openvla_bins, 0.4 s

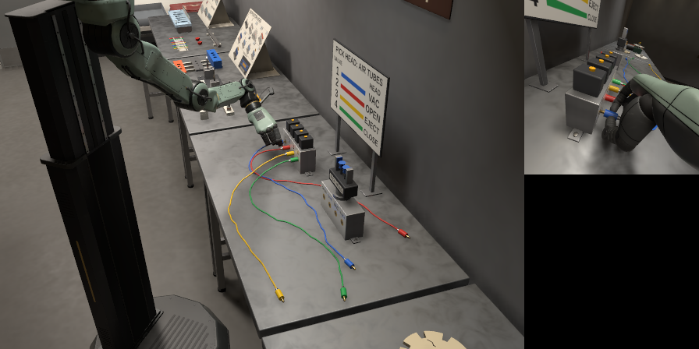R 66 -114 1952, 42 80 42, 21 37 -91, 3, tips 23 39 128, 24 68 131, 8 54 76, -14 52 68. Base. Camera 1862, -4 -85 -53

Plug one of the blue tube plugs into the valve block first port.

134 127 129 128 128 128 0 129 137 123 130 119 122 128 128 129 127 128 128 128 128 128
